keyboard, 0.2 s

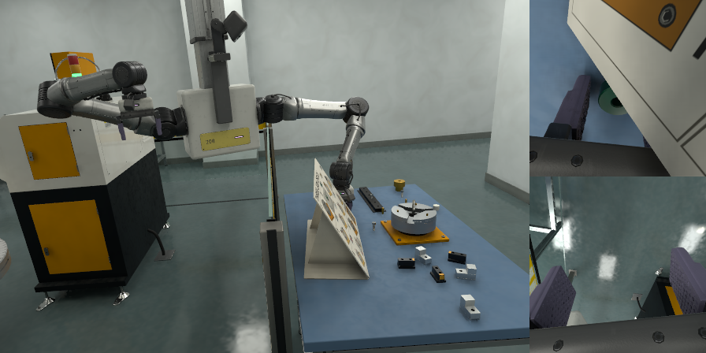R -392 165 1069, 0 100 0, -94 0 -35, 94. L 271 609 1375, 0 100 0, -100 0 0, 51. Base. Camera 628, -3 30 95, 100 9 0

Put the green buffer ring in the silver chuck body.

L> x40
